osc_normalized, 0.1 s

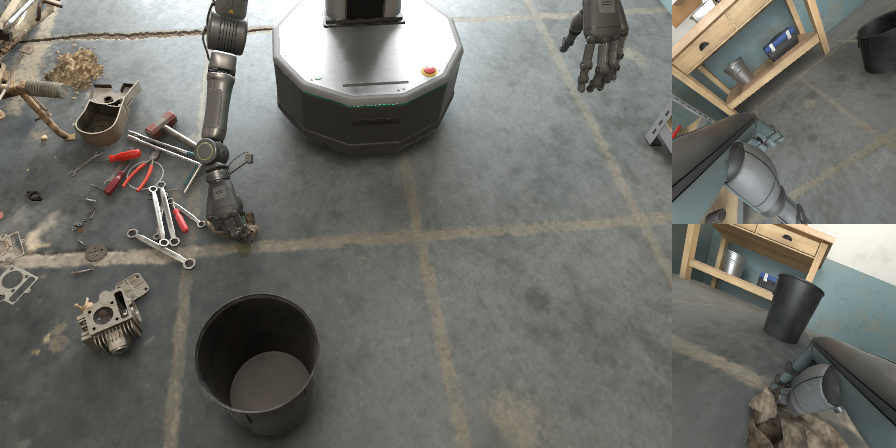R 541 -396 19, 40 26 -88, 91 -1 41, 0, tips 23 52 148, 32 64 151, 7 53 146, -13 52 66, -26 50 60. L 448 408 472, 0 0 -100, -100 0 0, 114, tips 18 13 147, 25 -124 148, 5 -125 149, -15 -125 145, -33 -123 122. Camera 1343 -205 1208, -57 5 -82, 8 100 0

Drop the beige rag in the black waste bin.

[0.027, -0.016, 0.000, 0.000, 0.000, 0.000, 0.99, 0.000, 0.000, 0.000, 0.000, 0.000, 0.000, 0.000, 0.000, 0.000, 0.000, 0.000, 0.000, 0.000, 0.000, 0.000, 0.000, 0.000, 0.000, 0.000, 0.000, 0.000, -1.00, 0.000, 0.000, 0.000, 0.000, 0.000, 0.000, 0.000, 0.000, 0.000, 0.000, 0.000, 0.000, 0.000, 0.000, 0.000]
